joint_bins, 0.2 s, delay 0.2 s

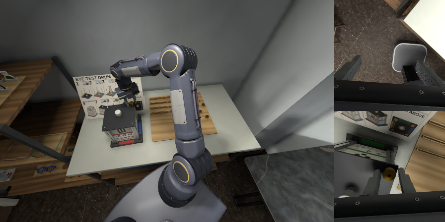R joints 6 37 12 82 -30 66 29, 539 -229 1044, 0 0 -100, -21 -98 0, 35. L joints 5 9 -1 90 -20 79 -2, 423 331 1174, 0 0 -100, 0 -100 0, 110. Torso joints 596. Base. Head -42 52. Camera 29 -50 1602, 45 -41 -79, -67 -74 0

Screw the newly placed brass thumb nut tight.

140 131 149 128 115 134 46 82 128 128 128 128 128 128 128 255 128 128 128 128 128 128
